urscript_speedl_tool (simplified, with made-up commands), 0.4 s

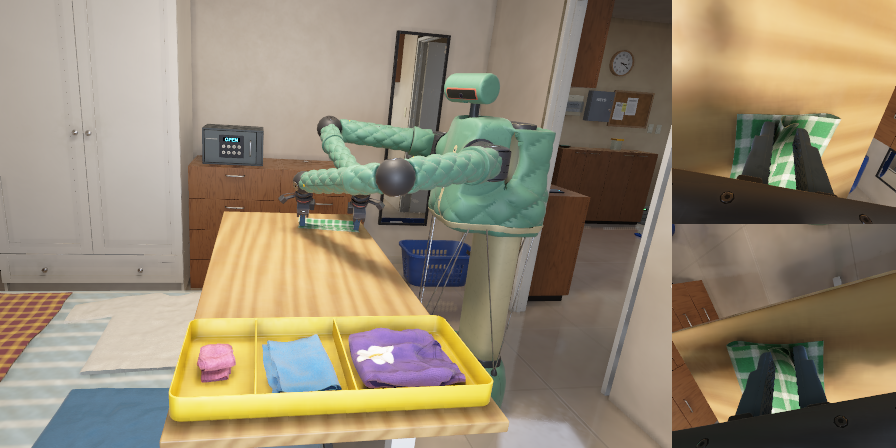R 119 524 1819, -2 87 49, 5 49 -87, 20. L -103 524 1831, -2 87 48, -4 -48 87, 20. Base. Camera 546, 2 28 96, 100 -7 0

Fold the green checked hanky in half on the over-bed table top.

right: speedl(in_tool([0.000, 0.000, -0.005, 0.00, 0.00, 0.00]), a=5)
right: rq_move(208)
left: speedl(in_tool([0.000, -0.001, -0.006, 0.00, 0.00, 0.00]), a=5)
left: rq_move(208)
set_base([0.000, 0.000, 0.000])
